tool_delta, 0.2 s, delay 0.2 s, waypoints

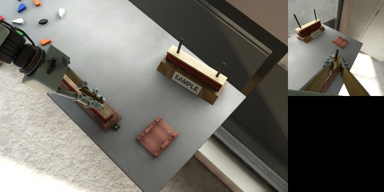R -96 962 417, 68 71 -17, -24 0 -97, 8. Camera 1077, 6 91 42, 100 -6 0

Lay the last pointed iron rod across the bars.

R499500501500500500522
